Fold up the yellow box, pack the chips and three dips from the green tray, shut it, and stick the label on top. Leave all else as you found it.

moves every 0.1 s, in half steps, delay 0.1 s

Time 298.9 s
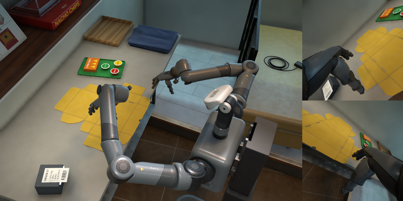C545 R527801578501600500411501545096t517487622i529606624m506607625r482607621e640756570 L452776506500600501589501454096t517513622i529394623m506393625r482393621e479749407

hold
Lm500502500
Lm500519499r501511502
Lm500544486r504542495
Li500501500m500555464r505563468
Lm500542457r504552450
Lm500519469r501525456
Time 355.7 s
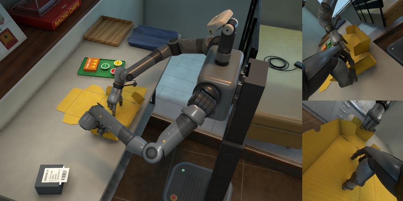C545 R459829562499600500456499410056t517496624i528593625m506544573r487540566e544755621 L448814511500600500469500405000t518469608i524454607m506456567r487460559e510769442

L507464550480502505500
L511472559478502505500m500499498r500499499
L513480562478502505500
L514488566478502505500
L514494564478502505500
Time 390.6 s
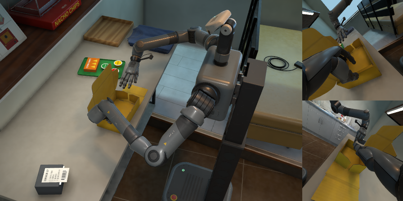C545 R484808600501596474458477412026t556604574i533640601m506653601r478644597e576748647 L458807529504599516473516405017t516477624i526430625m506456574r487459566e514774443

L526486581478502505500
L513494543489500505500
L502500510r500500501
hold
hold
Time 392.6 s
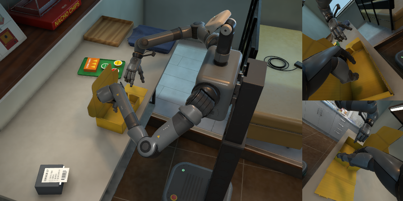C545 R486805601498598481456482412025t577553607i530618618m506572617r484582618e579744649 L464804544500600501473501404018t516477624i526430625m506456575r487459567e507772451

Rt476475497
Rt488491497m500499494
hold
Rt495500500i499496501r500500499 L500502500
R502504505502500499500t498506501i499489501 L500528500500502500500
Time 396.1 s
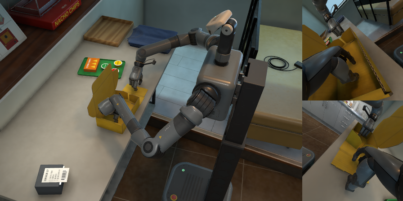C545 R489830613502599489458491410030t517514609i527578610m506544575r487540567e577753645 L463827544499600500471499404018t517478624i526431625m506456575r487459567e511778454

R496504502
R495506502 Li500494501
R495508502
R496508502 Li500493501
hold
R496506502
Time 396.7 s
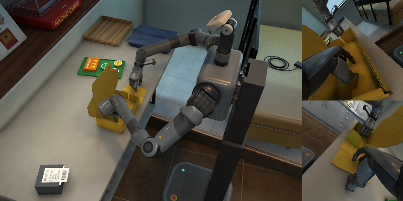C545 R489831613502599489458491410030t517514609i527578610m506544575r487540567e576753645 L463827544499600500471500404018t517477624i526430625m506456575r487459567e511778454

hold
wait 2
R497504499 Lt500503501
hold
R496506502
R496506502
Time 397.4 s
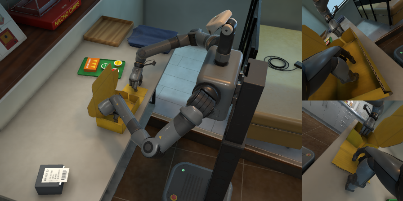C545 R489832613502599489458491410030t517514609i527578610m506544575r487540567e576754645 L463827544499600500471500404018t517477624i526429625m506456575r487459567e511778454

R496506500
Li500496501
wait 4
R496506502 Lt500503500i500496500
hold
Li500497500
R496506500499500498500t500499501
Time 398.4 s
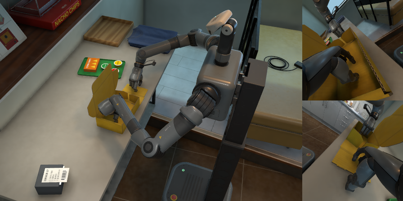C545 R489832613502599489458491410030t517514608i527578610m506544575r487540567e576754645 L463827544499600500471500404019t517478623i526429625m506456575r487459567e511778454

hold
hold
R497506497
R495506494
R493506490 Li500498501
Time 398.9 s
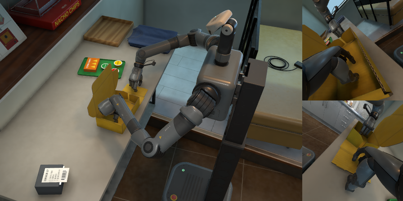C545 R489832613502599490457492410031t517514609i527578610m506544575r487540567e576754645 L463827544499600500471500404019t517478623i526429625m506456575r487459567e511778454

R491504484 Lt500502501
R491504484
R491506489
R492506493 Lt500501501
Rt499500500
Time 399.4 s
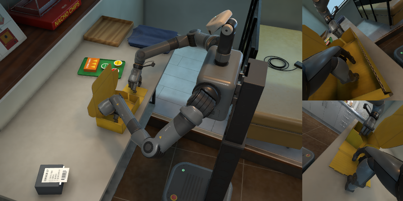C545 R487832610503599490457492410031t518513609i527578610m506544575r487540567e575754644 L463827544499600500471500404019t517478624i526429625m506456575r487459567e511778454

Lt501501501
Rt499501500
hold
Rt499502500
Lt501501500
R494500496 Lt501500500
R492492493
R491482489t499502499
R489474485 Li500498500
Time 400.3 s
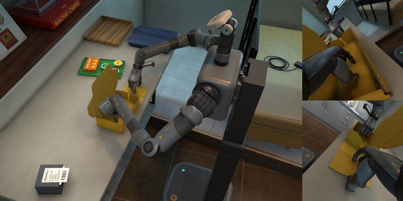C545 R487831610503599490457492410032t517512610i527578610m506544575r487540567e575754644 L463827544499600500471500404019t517478624i526430625m506456575r487459567e511778454

R486468480t499504498
R486464473
R483462466 Lt501498500
R479462459t500506497 Li500497501
R485478472t501506497 L500524496t501496500
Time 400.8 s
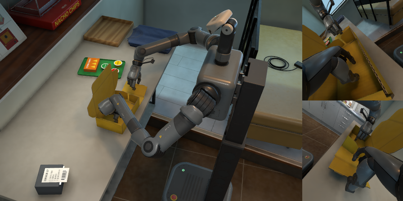C545 R486823607502599490457492410033t516511610i527578610m506544575r487540567e575751646 L463827544499600499471499404021t517480624i526431625m506456575r487459567e511778454

R498504501495498502500
R509526529490500502500 Lt501495500
R514532542490500502500t501503499e519508503 Li500497501
R513524538t501500500 L502526499t501496500
R505512522498500501500t500497501
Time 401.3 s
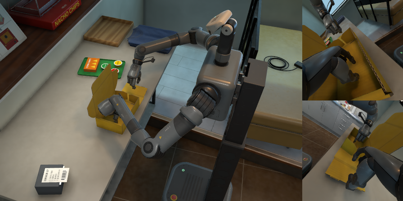C545 R487822608501599485458487410027t517517607i527578610m506544575r487540567e577751646 L463827543499600500471500404019t517478624i526429625m506456575r487459567e511778454

Rt500497502 L502526499t501496500i500498500
R496502502
Rt500499501 Li500499500
R496518506500500504500t500504499i500495499 L503526501t501496500
R496544511499500512500
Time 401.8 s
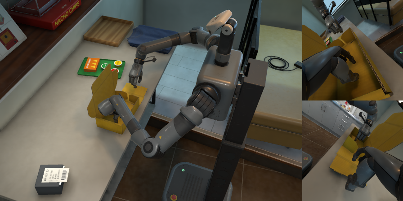C545 R488824611500599485458486410030t517515609i527578610m506544575r487540567e578751646 L463827543499600500471500404019t517478624i526429625m506456575r487459567e511778454

R498548510498500514500
R495528502493500510500t500504500i500495500 L502526499t501495499
R492508493i500495500 Lt501494499
R488504483498500501500t500503500i500495500
R487498482498500501500t500503500i500495500 Lt501493499
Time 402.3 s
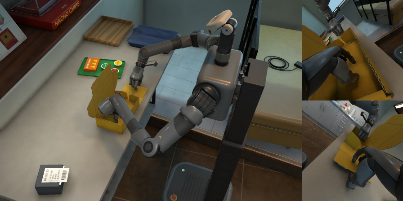C545 R488830612492598481459480411020t517520608i526571609m506544575r487540567e580756645 L463827544499600500471499404020t517479624i526430625m506456575r487459567e511778454

R490490483495500502500t500499499i500495500
R491484484493500503500i499495500 L502524499t501492499
R490480483493498503500t500501499i499495500 L501524497
R490478483492498501500t500501500i499495500 Lt501491499
R490478487492500501500i499495500 Lt501490499
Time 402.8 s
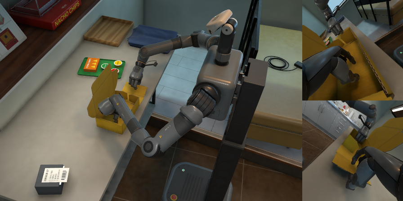C545 R487827609489597478460475412019t517518607i525563609m506544575r487540567e581756645 L463827544499600500471500404020t517480624i526430625m506456575r487459567e511778454

R492480493493500503500i499495500
R495482494493500503500i499495500
R495484494495500502500i499495500 Li500501500
R492488493494500501500i499495500 L503524501
R490492493494500501500i499495500e498496501 Li500501500
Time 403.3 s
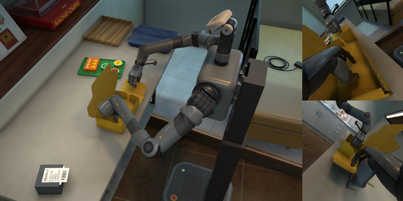C545 R485821605486595472461469413015t517518608i525555609m506544575r487540567e581756645 L463827543499600500471500404019t517478624i526428625m506456575r487459567e511778454

R491498500t501506499i500496497m500500499r500500499 Li500502500
R491500504t501515496i499491492m500500497r500500497
Rt502522493i499486488
Rt502520493i499487490m500500497r500500497 Li500502500
R496504500500500500500t502518493i499486492m500500497r500500497
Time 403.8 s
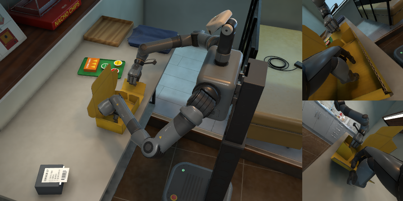C545 R484819604486594469461466414000t518528606i524546603m506544573r487540564e580756645 L463827543499600500471500404019t517478624i526429625m506456575r487459567e511778454

R493502494509500496500t502520491i499484490m500500497r500500497
R487498482527500488500t503521489i499482487m500500497r500500497 Li500503500
R482490471540500482500t503522488i499482485m500500497r500500497 Lt502491499
R481486467542498481500m500500497
R483478468535498484500i499482484m500500497r500501498
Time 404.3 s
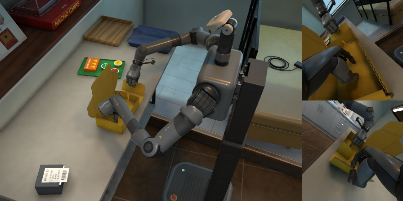C545 R483818601493599485458483411000t518531608i524546606m506544568r487540560e577751646 L463827544499600500471500404018t517477624i526430625m506456575r487459567e511778454

R485466472526500488500
R483460468522500490500i499482483m500500497r500501498
R479460459519498489500 Lt501494499
R475464450519498489500e444478477
R475474445520498491500i499481482m500501499r500501499e439476473 Lt501494499
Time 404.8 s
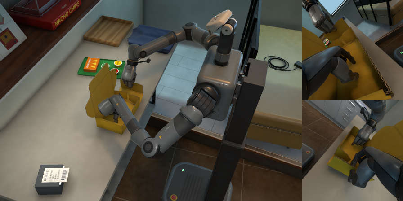C545 R480810593504599509458510410000t518531608i524546607m506544564r487542557e566743644 L463827544499600500471500404017t517476624i526430625m506456575r487459567e511778454

R474482442522498490500e435486463
R473490440521498488500e434492455 Lt501495499
R476496452516498491500e444494459
R487502475e473496479 Lt501495499i500501499
R493506494
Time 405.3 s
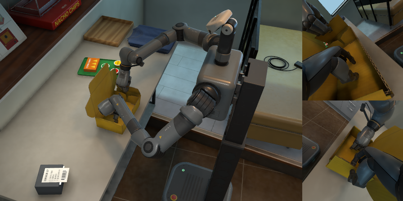C545 R474804579512595528459531414000t518531608i524546608m506545563r486543556e550739635 L463827544499600501471500404017t517476623i526430625m506456575r487459567e511778454

Lt501496500
Lt501497500
R500508509494498501500t501511495i499489491 L502524499i500501500
R504508523486498504500t500500499i500499500 Lt501497500
R509506533482498504500t500499500i500501500
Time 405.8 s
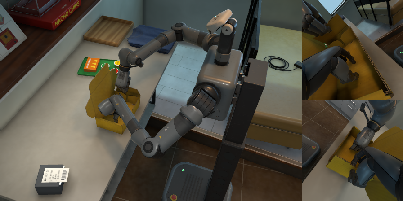C545 R474803579511595528459530414000t518531608i524546608m506545563r486543556e550739635 L463827544499600500471500404016t517476623i526430624m506456575r487459567e511778454

R511506539481498506500t500498500i500502501 Lt501498501i500501501
R511504539479498507500t500498500i500502501
R511504539479500507500t500497500i500503501 Lt501498501
R510504542477500508500t500493500i501513501m500499504r500499504 Lt501499500
R513506549474500510500t500488499i502519500m500500506r500499505 Li500499500
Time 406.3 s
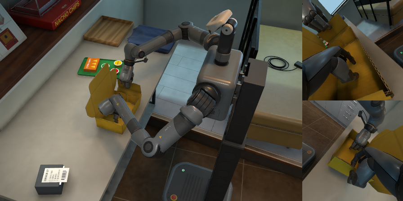C545 R478804587505599512459513410002t518528608i524548609m506545563r486543556e562741642 L463827544499600500471500404016t517476624i525431625m506456575r487459567e511778454

R515492552474500512500t500486502i502522500m500500506r500499505
R516468550478500510500t500489504i502516500m500500506r500499506
R515450544476500511500m500500505r500499505 Lt501500500i500498500
R517448538471502513500t500499500m500499505r500499504
R520450535464504516500t500503497r500500502e562496516
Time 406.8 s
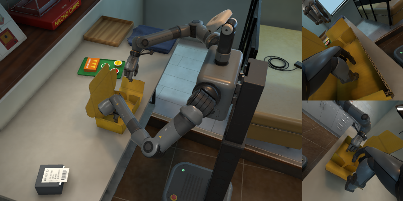C545 R482797599494599489459488410030t517512611i526574609m506544572r487541564e577741649 L463827544499600500471500404016t517477623i526431625m506456575r487459567e511778454

R521454532457504517500t500504497e558502511 Li500498501
R514468527466504513500t500504498r500500501
R504486514484502507500t500503499 Lt501501501i500497501
hold
hold
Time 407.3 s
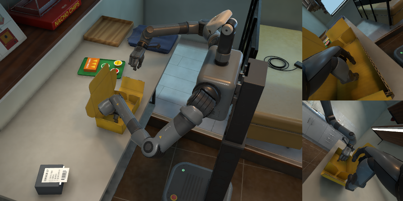C545 R487787605480591463460458419026t518516608i527575609m506543575r487540567e589741651 L463827544499600500471500404017t517477623i525432625m506456575r487459567e511778454

R494504501499500498500 Li500496501
Li500496501
hold
Lt501502501i500495501
Ri500501500
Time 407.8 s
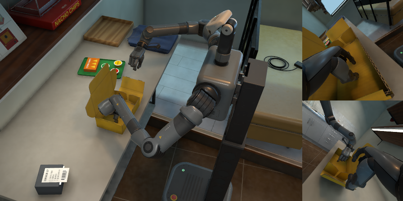C545 R487787605481591462460458419025t518517608i527575609m506543575r487540567e589741651 L463827544499600500471500404016t517476624i526431625m506456575r487459567e511778454

Rt499499503i500504505
Rt499491511i501513513
Rt499480515i502523515 Li501494500
Rt500475510i502525508 Lt501503500
Rt500479503i501515501
Ri501506499
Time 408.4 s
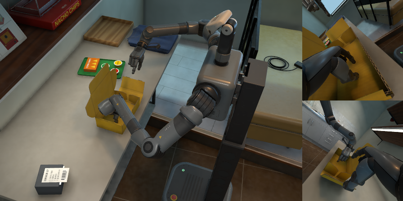C545 R487787605481591462460458419056t516499623i528599625m506543575r487540567e589741651 L463827544499600500471500404018t517476624i526428625m506456575r487459567e511778454

Lt500503501
Li500497501
hold
Lt500504501i500498501
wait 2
Li500498501
Rt501505501i500499500
R499508507498500501500t500513502i499494501
R503516516496500502500t500518501i499489501
